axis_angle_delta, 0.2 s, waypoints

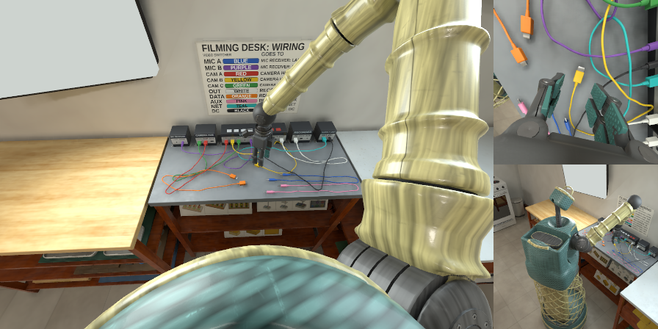R 641 -332 70, 0 0 -100, 59 -81 0, 50. Base. Head -24 49. Camera 122 -32 702, 60 -27 -75, -40 -92 0

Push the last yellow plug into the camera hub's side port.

position: 0.0 0.0 -2.0; rotation: 0.25 -0.81 -0.54 0.3; gripper: 2.8
base: 0.0 0.0 0.0
head: 0.7 0.0
